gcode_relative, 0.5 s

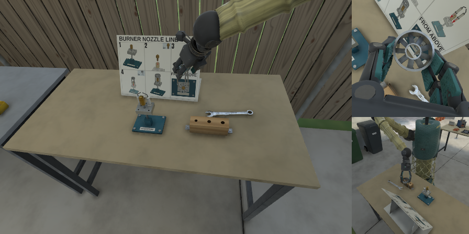R 814 -54 234, 55 11 -83, 18 -98 -1, 56. Base. Camera 279 147 626, 63 -17 -76, -34 -94 -8

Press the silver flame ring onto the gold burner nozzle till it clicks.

G91 G1 X-16.7 Y111.7 Z47.5 A-0.4 B-0.2 C5.7 S46.7
